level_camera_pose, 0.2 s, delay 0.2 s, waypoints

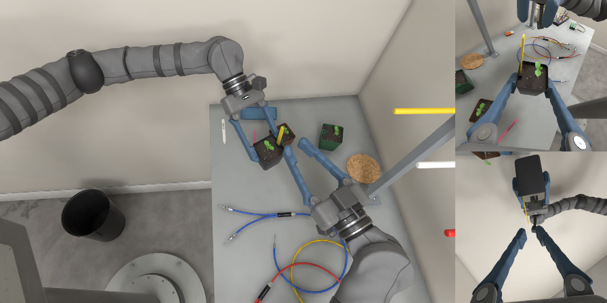R 126 504 276, -47 -2 88, -88 0 -47, 22. L 75 607 334, 41 59 -69, -86 -1 -52, 57. Camera 773, -3 88 48, 100 4 0
R532626319453498588412500453022 L519652334541559431414499448057

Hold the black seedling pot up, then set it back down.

R534623314453499588412499452022 L530654348560559447434499425047
